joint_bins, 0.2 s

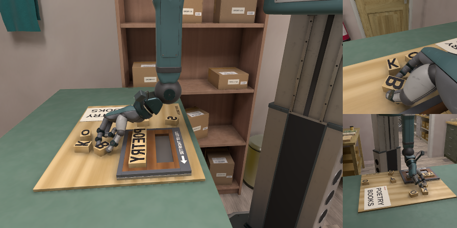R joints 28 88 91 -54 57, 578 -233 29, 64 23 -73, 34 -94 0, 18, tips 16 22 125, 15 66 126, 7 44 67. Torso joints 931. Base. Camera 734 325 359, -52 -76 -39, -82 57 0

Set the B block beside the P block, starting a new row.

128 122 135 127 128 98 128 117 128 128 141 128 128 128 130 128 128 128 128
